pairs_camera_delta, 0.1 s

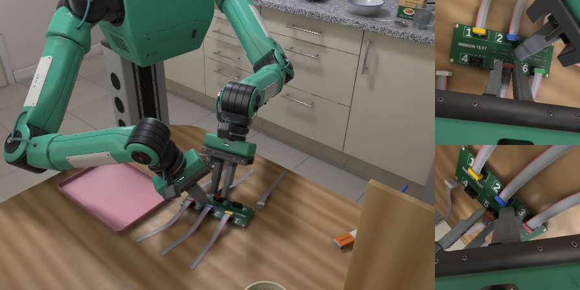R -29 123 951, 50 62 60, -80 59 5, 0. L 5 102 963, -21 97 12, -89 -24 40, 16. Camera 1502, -2 -83 -56

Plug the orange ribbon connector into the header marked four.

R: position x=+0 y=+11 z=+9 rotation rx=+0.3 ry=-0.6 rz=+0.9 grip=+1 | L: position x=+0 y=-2 z=-3 rotation rx=+0.1 ry=+0.0 rz=+0.1 grip=-16
